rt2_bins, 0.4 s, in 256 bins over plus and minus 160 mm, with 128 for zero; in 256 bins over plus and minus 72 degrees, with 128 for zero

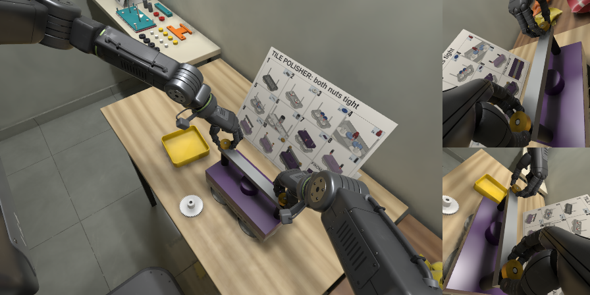R 504 -99 168, -1 -3 -100, 36 93 -3, 22, tips 14 22 104, 21 57 105, 5 58 105, -8 33 50, -18 33 45. L 495 114 169, -2 1 -100, -73 68 2, 22, tips 12 -23 104, 20 -58 105, 5 -59 105, -8 -33 50, -18 -34 44. Base. Camera 213 -239 724, 38 49 -79, 80 -60 0

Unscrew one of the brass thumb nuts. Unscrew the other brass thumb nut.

0 128 128 129 129 128 200 229 128 129 128 128 126 128 128 127 128 128 128 127 128 129 128 128 128 128 128 128 200 232 129 128 128 128 128 128 128 128 127 128 127 127 128 128 128 128 128 128
